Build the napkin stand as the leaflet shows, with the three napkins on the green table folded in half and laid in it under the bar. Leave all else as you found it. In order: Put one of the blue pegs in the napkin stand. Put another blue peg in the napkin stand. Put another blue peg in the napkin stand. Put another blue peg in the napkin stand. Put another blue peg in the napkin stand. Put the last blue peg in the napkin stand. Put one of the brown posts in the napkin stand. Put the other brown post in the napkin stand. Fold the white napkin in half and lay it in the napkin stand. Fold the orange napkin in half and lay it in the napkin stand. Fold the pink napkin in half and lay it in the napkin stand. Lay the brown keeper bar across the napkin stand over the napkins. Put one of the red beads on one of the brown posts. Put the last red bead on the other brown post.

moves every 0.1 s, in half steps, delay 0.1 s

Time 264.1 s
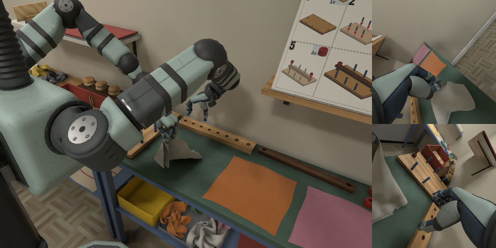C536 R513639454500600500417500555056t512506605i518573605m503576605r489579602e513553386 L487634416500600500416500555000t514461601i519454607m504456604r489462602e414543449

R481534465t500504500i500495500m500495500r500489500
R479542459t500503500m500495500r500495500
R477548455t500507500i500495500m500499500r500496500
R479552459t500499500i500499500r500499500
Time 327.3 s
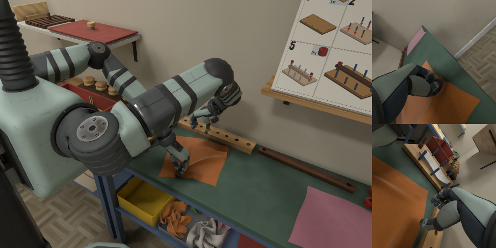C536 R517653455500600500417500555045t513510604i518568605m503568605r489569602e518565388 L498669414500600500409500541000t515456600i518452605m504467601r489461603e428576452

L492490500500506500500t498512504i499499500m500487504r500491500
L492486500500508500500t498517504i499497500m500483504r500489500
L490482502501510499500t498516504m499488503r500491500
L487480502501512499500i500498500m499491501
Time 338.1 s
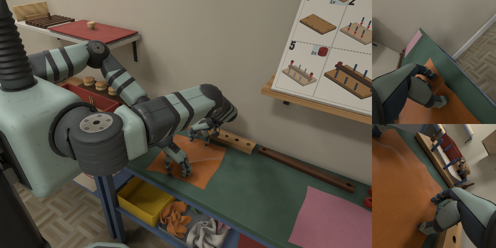C536 R516671457500600501411499546057t513501604i518570606m503573605r489552602e515585394 L495671414500600500411500545054t512492604i518430605m503420605r489445603e428575452

Rm500499500r500495500 Lt502476497i500513499m501508501
R503510494t500511501m500498500r500516500 Lt502472495i500516498m501510500r500492499
Rt501521499i499490499m500494499 Lt502478494i500515497m500512499r500501499
Rt501530497i499484498m500491499 Lt501486495i500511498m500514499r500506500
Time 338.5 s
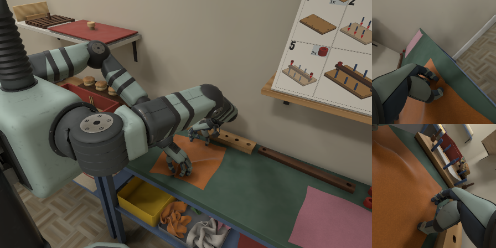C536 R517671457500600501411499546053t513505605i518570605m503572605r489561603e515584394 L495671413501600500411501545018t514466600i518445603m503424605r489433602e428576452

R499508496t501528496i499484498m500491499r500504500 Lt500492497i499508498m500515499r500508500
Rt502526494i500484497m500491499r500497500 Li499505499
Rt502521494i500487497m500490499r500492500 L490508504t500495499i500506499m501512499r500505500
Rt501512496i500488498m500491499r500490500 Lt501494498i500507498m501511499r500504500
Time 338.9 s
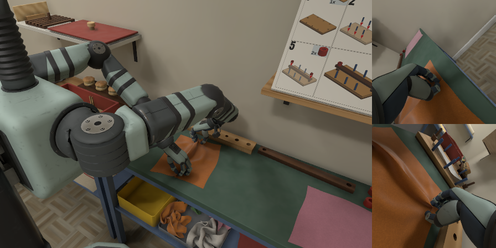C536 R517672457500600501411500546010t514534600i517553603m504560604r489562602e515584394 L495671413501600499411501545007t514460599i517449603m503433604r489441602e428576452

Rt500508498i500490498m500492499r500491500 L493508502t501494498i500508498r500504500
Rt500506498i500492498m500492499r500493500 L494508500t501493497i500510497m500507499r500504500
R500506494t500508497i500491497m500493499r500494500 Lt501492497
Ri500490497m500495500r500495500 Li500511497m500504500r500503500
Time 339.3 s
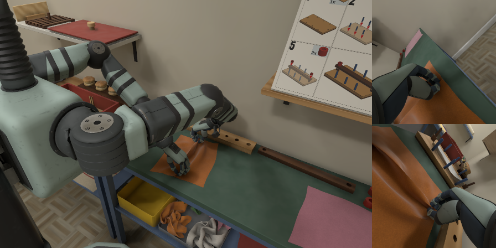C536 R517672457500600501411500546000t514537600i517549603m503551602r489552602e515584394 L495671414500600500410501545001t515460599i518449604m504442603r489445602e428576452

R499508496t501509497i500489497m500496500r500496500 Lt500491496r500503500
Rt501509496i499488497m500497500r500497500 Li499512496m500503500r500503500
Rt501511495i499488496m500496499r500497500 L493510502t501490496i499512496m500504500r500503500
Rt501512495i499487496m500496499r500497500 Lm500504499
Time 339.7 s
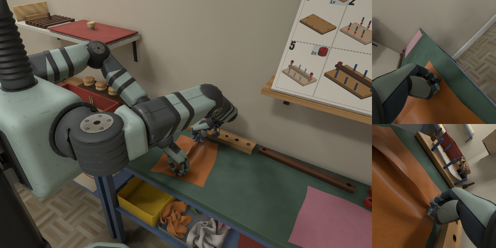C536 R517672457500600501411500546000t514537601i517548604m503548603r489548603e515585394 L495671413501600500411501545000t514459600i518450604m504444604r489447603e428576452

Ri500487495 Lt501489495i499513495
Rt501513494i500486495m500496499r500498500 Li499514495m500504499r500503500
R500508494t501514494r500498500 L493508502
hold
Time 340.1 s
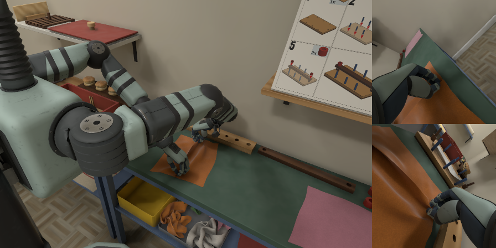C536 R517672458500600501411500546000t515536601i519548605m503547603r489545603e515584394 L495671413501600500411501545000t514459600i518450605m504445604r489449603e428576452

Ri498486495m501496499 Lt501489494m500503499
Rt501515494i498485495r500499500 Lm500503499
R498510493t501515493i498485494r500499500 Lt501488494
Rt501516493i498484494m500495499r500498500 Lt501492496i498512495r500502499
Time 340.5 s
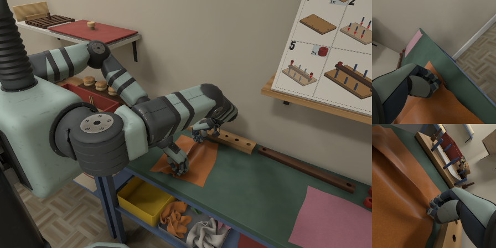C536 R517671457500600501411499546000t515537602i518548605m504546604r489543603e515584394 L495671413500600500410501545000t513455598i518453604m504448603r489451603e428576452

R500510494t501516492m500495498 Lt502492496m500501500
R501508496 L496508501t503492496m500502500
Rt502517492i502483493m500495498r500499499 L496510504i500513495
Lt504491496r500501500
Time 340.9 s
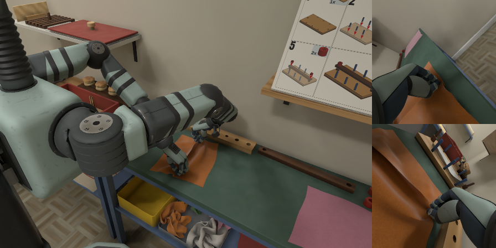C536 R516671457500600501411500546000t512536602i514547605m503545604r489542602e515584394 L495671413500600499411501545000t511455599i517453604m504449603r489452602e428576452

Rr500499500
Rm501495498
Lt504491495i499513495m500502499r500501500
R499500499500500500500 L499500501500500500500t501511506i500497501m500499502r500502500
Lt501509506m500501502r500505500
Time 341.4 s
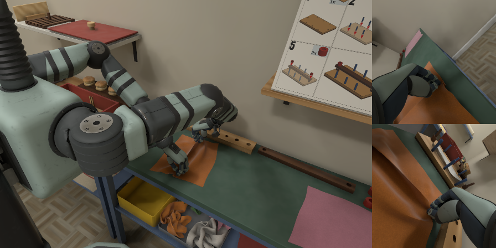C536 R516671457500600501411499546000t513536602i514547605m503545604r489541602e515584394 L495671413500600499411501545000t511456600i517453605m504449604r489454602e428576452

Rt503518492 Lt502507505m500502502
R499500499 Lt501503503m500504501r500505500
Lt501501502m500505500r500505500
Rt503518491m501494497r500499500 L496502501m500506500
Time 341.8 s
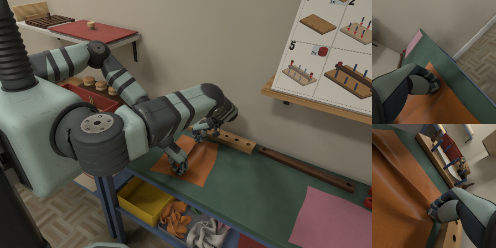C536 R517671457500600501411499546000t513537602i514548606m503545604r489541602e515584394 L496670413501600499411501545000t512458604i518450605m504451606r489459602e428575452

L496496501m500507499
L494490500m500507499
L497484500m500508499
L497482500t501498500m500506499r500499500
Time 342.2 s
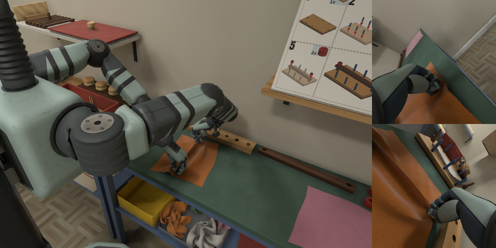C536 R517671457500600501411499546000t513537602i514547606m504545604r489540602e515584394 L495669413500600499411501545000t512461605i518450605m503456607r489462602e427574452

Lt501487495i500506498m500505497r500498500
L499496499t503478490i499512496m501506495
Lt503473486i499515494m501507494r500499500
Lt503477488i499515494m501506496
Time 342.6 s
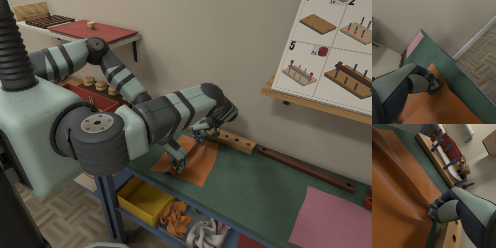C536 R517671457500600501411499546000t513537602i514547606m504545604r489540602e515584394 L495667413500600499411501545000t513455603i518450605m504460604r489460602e427573452

hold
Lt503484492i499512495m500503498r500497501
Lt500505500i499499499m499491501r499486502
L499498501t499529503i500485500m499473503r499478501
L499496501500498500500t499536502i500481500m499471502r500478500
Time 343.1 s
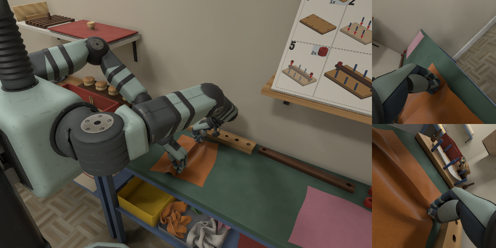C536 R517671457500600501411499546000t513537602i514547606m504545604r489540602e515584394 L495667413500600499411501545000t513456603i518448605m503456604r489452604e427573452

L499496501i500483500m500480500r501481498
L499496501500498500500t500517499m501492498
L499496501m501497499
L499494501500498500500
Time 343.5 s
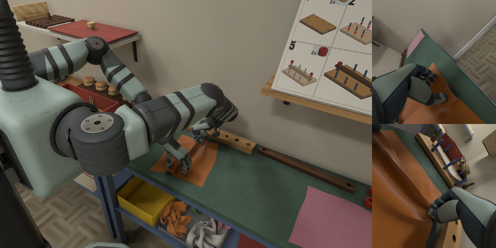C536 R517671457500600501411499546000t513537602i514547606m504545604r489540602e515584394 L496667414500600499410500543047t512490605i518430605m503430605r489430602e427572452

L497496503501496501500
L497500503
L497506500
L497510500
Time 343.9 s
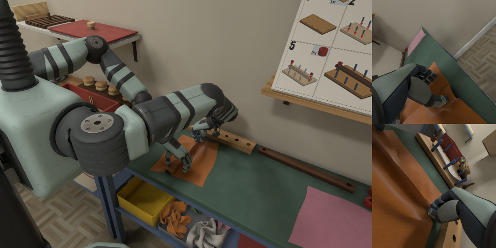C536 R517671457500600501411499546000t513537602i514548606m504545604r489540602e515584394 L496666414500600500409500542050t512492605i518429605m504429605r489429602e427572452

L499510499
L499510499
L497510500
L497508500
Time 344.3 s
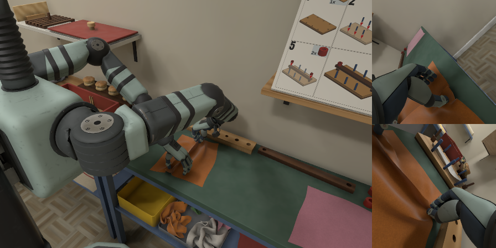C536 R517671457500600501411499546000t513537602i514548606m504545604r489540602e515584394 L496669414500600500409500542049t512491605i518429605m504429605r489429602e428574452

L497506500
Lt500502500
hold
hold
